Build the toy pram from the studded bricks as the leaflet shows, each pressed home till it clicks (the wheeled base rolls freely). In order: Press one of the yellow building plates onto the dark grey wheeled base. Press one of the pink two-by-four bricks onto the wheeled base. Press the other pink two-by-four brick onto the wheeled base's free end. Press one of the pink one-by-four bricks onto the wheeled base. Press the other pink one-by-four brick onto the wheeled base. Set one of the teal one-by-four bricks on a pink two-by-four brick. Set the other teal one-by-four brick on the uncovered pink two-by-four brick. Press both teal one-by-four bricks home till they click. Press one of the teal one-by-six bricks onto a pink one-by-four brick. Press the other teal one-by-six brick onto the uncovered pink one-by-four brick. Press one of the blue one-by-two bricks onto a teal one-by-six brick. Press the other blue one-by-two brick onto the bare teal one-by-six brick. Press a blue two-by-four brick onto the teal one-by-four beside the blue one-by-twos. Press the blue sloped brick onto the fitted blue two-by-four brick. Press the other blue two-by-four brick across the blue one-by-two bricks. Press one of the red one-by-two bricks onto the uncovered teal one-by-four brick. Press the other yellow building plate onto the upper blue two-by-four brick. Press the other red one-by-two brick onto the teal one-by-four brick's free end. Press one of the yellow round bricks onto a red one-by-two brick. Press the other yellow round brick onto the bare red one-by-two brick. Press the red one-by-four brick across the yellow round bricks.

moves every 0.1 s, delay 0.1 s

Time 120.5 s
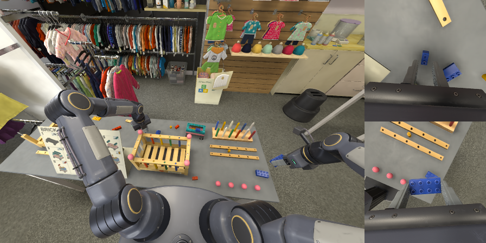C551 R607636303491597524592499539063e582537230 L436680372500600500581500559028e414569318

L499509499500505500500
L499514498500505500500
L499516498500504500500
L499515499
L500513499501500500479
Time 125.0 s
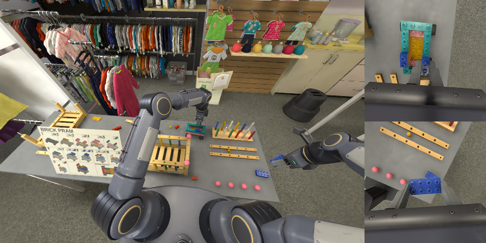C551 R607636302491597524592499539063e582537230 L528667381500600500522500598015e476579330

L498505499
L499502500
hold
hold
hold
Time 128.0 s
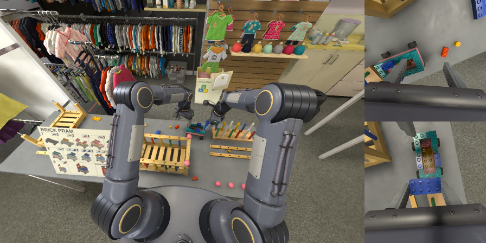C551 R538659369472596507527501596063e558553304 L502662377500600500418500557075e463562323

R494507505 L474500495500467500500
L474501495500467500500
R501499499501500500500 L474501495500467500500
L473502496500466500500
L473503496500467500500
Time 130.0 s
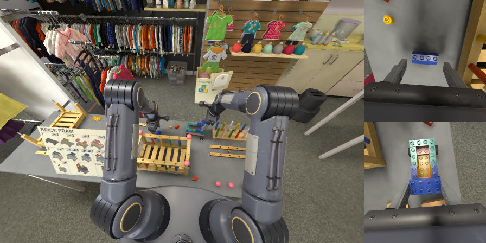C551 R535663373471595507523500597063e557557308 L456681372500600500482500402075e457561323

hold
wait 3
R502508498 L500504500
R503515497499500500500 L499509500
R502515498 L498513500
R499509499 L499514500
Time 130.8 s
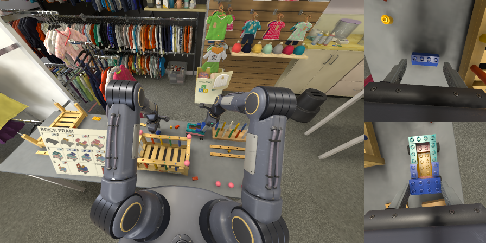C551 R536667372471596506523501597063e557558310 L456683372500600500482500402075e457562324

R498505499 L500514499
R499503499 L500511499501499500476
R499502499 L501506499
R500502499
R500501500 L501499499
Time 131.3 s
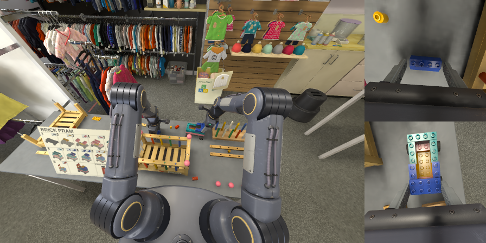C551 R535670372471596506523501597063e557560311 L456689372500600500482500402073e458566326

R501501501
hold
R500501499
R500501499501500500500
hold
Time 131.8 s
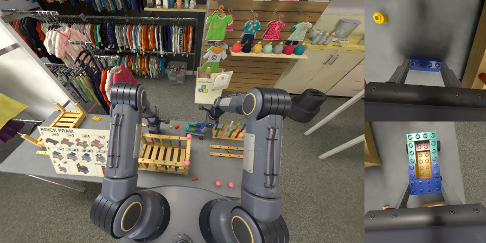C551 R535670373471596506522501597063e557561312 L456689372500600500482500402063e458566327

hold
hold
R500503499
R500506499
R501509499
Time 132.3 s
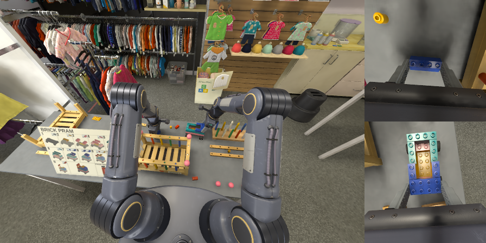C551 R535670373471595506522501597063e557561312 L456689372500600500482500402063e458566327

R501511499
R501510499
R501509499
hold
hold
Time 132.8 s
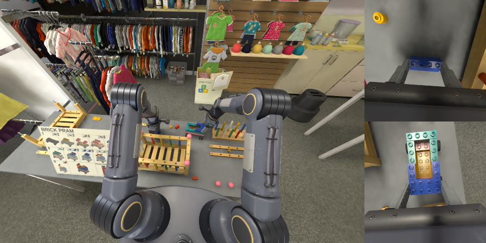C551 R535671373470595506522501597063e558562313 L456689373500600500482500402063e458566327

hold
R501506499500500499510 L501490499500501500500
R501502499 L503480500500503500500
R500501499 L508466500500509500500
R500499499 L513457499500516500500
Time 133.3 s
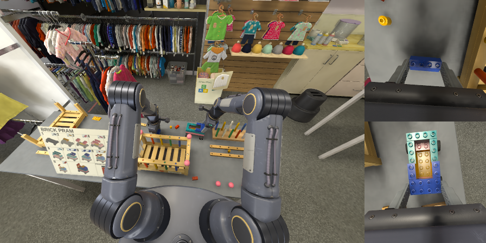C551 R535671373470595506522501597063e558561312 L457684372500600500479500402063e458564325

R500497499 L520460498500524500500
R500494499 L526469499500530500500
R501488498500499500500 L528480499500533501500
R504481496500498499497 L529486500500534500500
R512472489502494498500 L528491500500533500500
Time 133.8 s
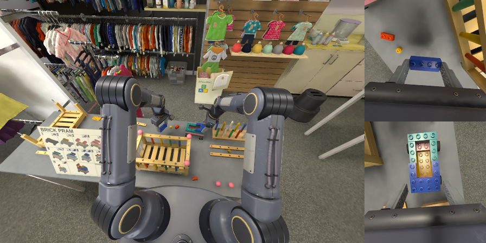C551 R535668372471595506522501598073e557560311 L469668372500600500435500424063e458554316

R521467480503489497500 L529492500500533500500
R532468471504483496500 L529493499500533500500
R540473465504478495500 L529493499500533500500
R545483461505475494500 L528494499500533500500
R547492459505474493500 L529494500500533500500
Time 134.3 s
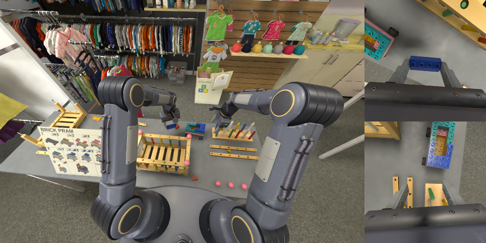C551 R550653360476597505494493600070e564548298 L484664372500600500404500474063e460555317

R547501459504474493500 L528495500500533500500
R546508460503475494500 L528496500500533500500
R546515459503475494500 L528497499500534500500
R545519460503475494500 L528497499500533499500
R544521461502475494500 L528498500500533499500
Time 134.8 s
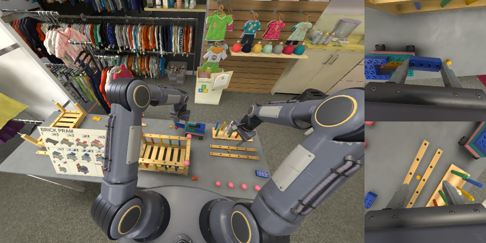C551 R572656341484599504454489588070e577542283 L497662372500600500404500528063e462558319

R544521461501475494500 L528499500500534500500
R543521462501476494500 L527499500500533500500
R545522461501475495500 L528499500500534500500
R544521461501475495500 L527499500501533500500
R543522461500475495500 L528500499501534500500
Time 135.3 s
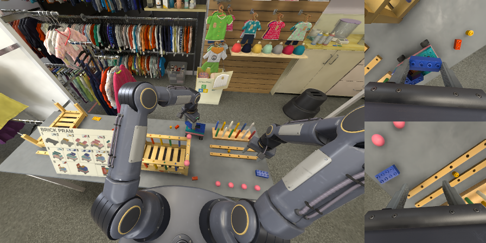C551 R595667321492600502420493559070e587544277 L512662373500600500437500577063e467563323

R539522464500477495500 L528500499500534499500
R533522471500481495500 L527501499500533499500
R524520478500486496500 L528502500500533500500
R514515487500492498500 L527502500500532500500
R506507494500496499500 L521503500500527500500
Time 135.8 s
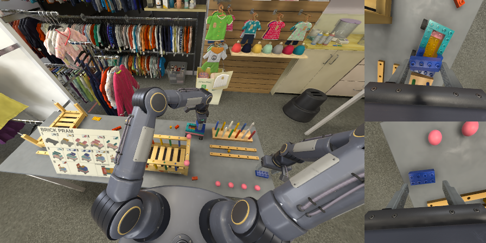C551 R614680304500600500403499525070e597549275 L528662373500600500498500600063e473570326

R501502498 L515503499500520499500
L508501499501511499500
hold
hold
hold
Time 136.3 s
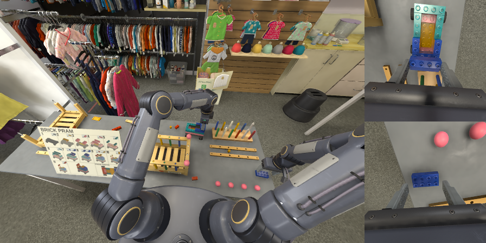C551 R615681303500600500403500522070e598550276 L534663373500600500523500597063e477575327

hold
hold
L498499499
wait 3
R499504500 L497503500499500501500
R498510500 L496506500
R499514500 L497506500
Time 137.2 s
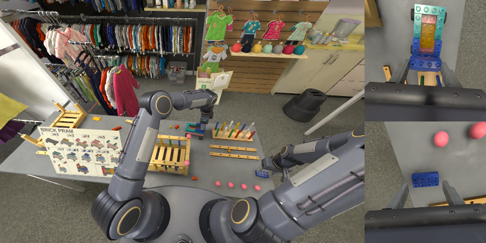C551 R615682304500600500403500522070e599551277 L534664373500600500523500597063e477575328

R499512500500500500475 L498504499
R499507499 L499502499
R499502498 L499501500
hold
hold
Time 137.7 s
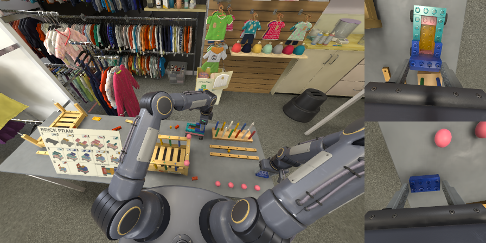C551 R615687304500600500403500522063e601554280 L533666374500600500523500597063e477576328

hold
L499499499
L499497499
hold
L500498499
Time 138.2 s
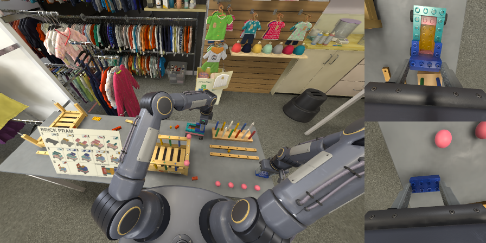C551 R615687303500600500403500522057e601554280 L533666373499600499523501597063e477576328

L500500499
L500502499
L499502499
L499501498
hold
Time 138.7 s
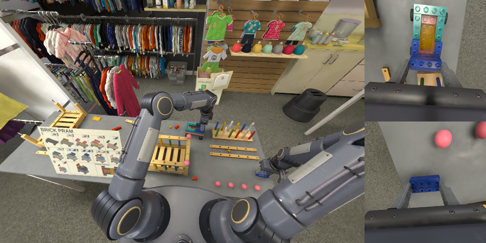C551 R615687303500600500403500522057e601554280 L533666373499600499523501597063e478576328

hold
hold
L499505499
L499509499
L498513499
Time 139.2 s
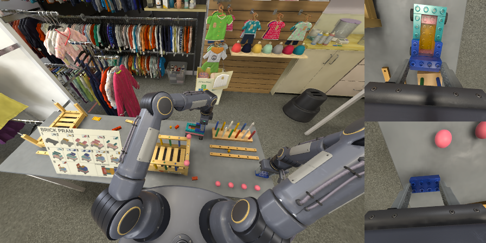C551 R615687303500600500403500522057e601554280 L533666373500600500523500597063e478576328

L497516499
L497514499500500501500
hold
hold
hold
